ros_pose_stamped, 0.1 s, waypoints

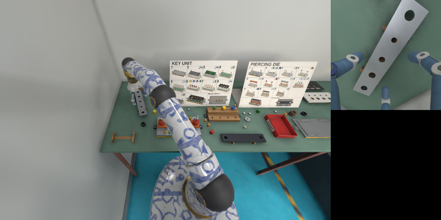R 602 337 65, -1 -1 -100, -30 95 -1, 87, tips 0 -52 147, 44 26 147, -45 26 147. Base. Camera 15 151 687, 61 0 -79, 0 -100 0
pose: {position: {x: 0.6018, y: 0.3371, z: 0.0649}, orientation: {x: 0.150, y: -0.989, z: 0.006, w: 0.004}}
gripper: {position: 0.0870}
thumb: {thumb_x: 0.0000, thumb_y: -0.0517, thumb_z: 0.1468}
index: {index_x: 0.0443, index_y: 0.0256, index_z: 0.1470}
middle: {middle_x: -0.0449, middle_y: 0.0256, middle_z: 0.1470}
base: {forward: 0.0000, left: 0.0000, turn_left: 0.000}

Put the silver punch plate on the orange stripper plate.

pose: {position: {x: 0.6030, y: 0.3397, z: 0.0445}, orientation: {x: 0.146, y: -0.989, z: 0.006, w: 0.001}}
gripper: {position: 0.0871}
thumb: {thumb_x: 0.0000, thumb_y: -0.0515, thumb_z: 0.1469}
index: {index_x: 0.0446, index_y: 0.0258, index_z: 0.1470}
middle: {middle_x: -0.0452, middle_y: 0.0257, middle_z: 0.1470}
base: {forward: 0.0000, left: 0.0005, turn_left: 0.000}
